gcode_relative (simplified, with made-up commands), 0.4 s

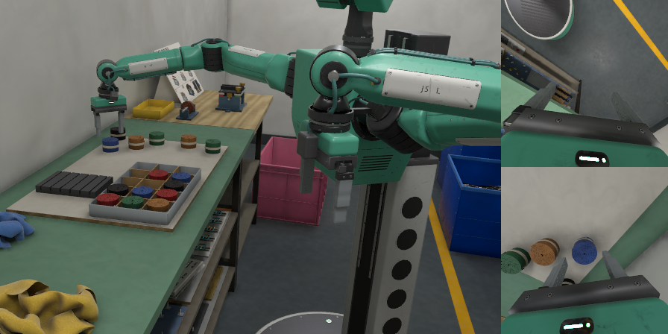R 615 -641 82, 0 -1 -100, 95 31 0, 70. L 356 466 268, 0 0 -100, 0 100 0, 110. Base. Camera 726 1153 594, -32 -89 -34, -95 32 5

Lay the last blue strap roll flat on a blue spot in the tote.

T1 G91 G1 X0.1 Y0.3 Z-19.2
